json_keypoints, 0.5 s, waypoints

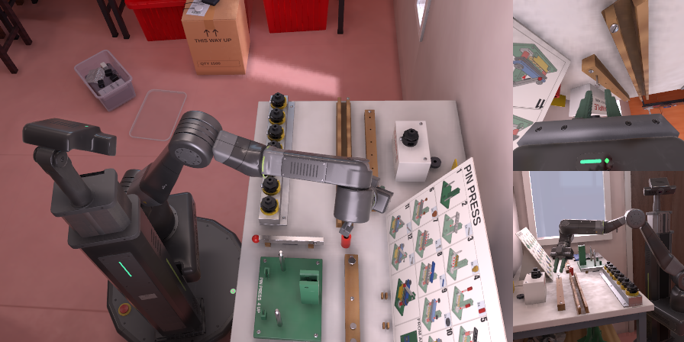R -121 -655 72, 56 -43 -71, 61 79 1, 22. Base. Camera -758 -384 1155, 57 1 -82, -13 -99 -11
{"arm": {"points": [-187.9, -603.9, 157.5, -134.2, -672.0, 71.8, -108.2, -638.6, 72.0]}, "base": [0.0, 0.0, 0.000]}

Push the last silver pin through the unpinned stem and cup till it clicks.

{"arm": {"points": [-186.8, -604.9, 145.3, -133.0, -673.3, 60.0, -107.1, -639.8, 60.0]}, "base": [0.0, -0.2, 0.000]}
